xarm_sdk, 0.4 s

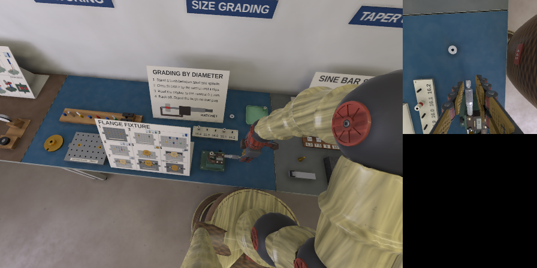R 338 80 124, -1 1 -100, -99 -16 0, 26. Camera 34 209 941, 40 11 -91, 27 -96 0
arm.set_servo_cartesian([337.7, 79.9, 124.4, 179.8, 0.4, -80.9])
arm.set_gripper_position(165)

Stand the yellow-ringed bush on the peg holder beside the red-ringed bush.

arm.set_servo_cartesian([325.2, 166.8, 135.7, 179.7, 0.4, -80.8])
